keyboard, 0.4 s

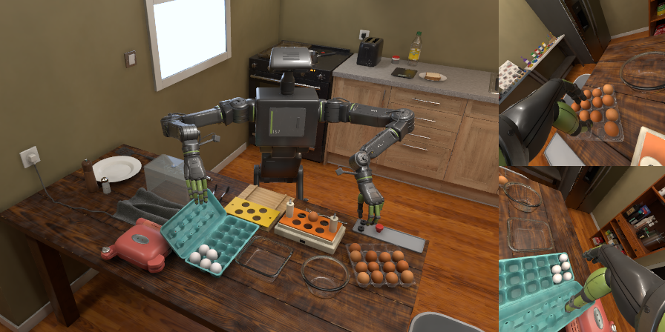R -178 854 1224, 1 100 0, 29 0 -96, 96, tips 15 -12 123, 21 106 124, 4 106 125, -13 107 122, -28 104 102. L 446 947 1182, -4 98 -18, -36 15 92, 43, tips 15 -18 125, 24 -75 126, 6 -76 126, -10 -40 66, -22 -39 60. Base. Camera 1910, 0 52 86, 100 -1 0

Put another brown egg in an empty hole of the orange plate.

L> d33 f59 s31 k1 q2 j1 x1
